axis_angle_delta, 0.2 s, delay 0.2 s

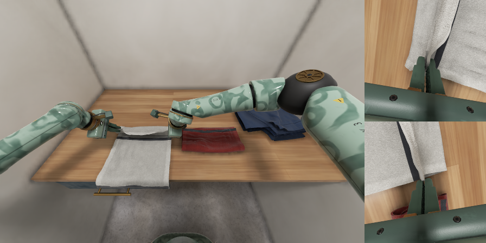R 538 55 886, 39 27 -88, 91 0 41, 2. L 544 310 885, 45 -26 -85, -88 0 -47, 5. Base. Head 0 46. Camera 167 0 1325, 70 0 -72, 0 -100 0

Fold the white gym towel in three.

right position: -3.6 0.0 -3.3; rotation: -0.02 1.00 0.00 1.3; gripper: 0.0
left position: -3.2 -0.1 -3.0; rotation: 0.20 0.98 0.05 1.1; gripper: 0.3
base: 0.0 0.0 0.0
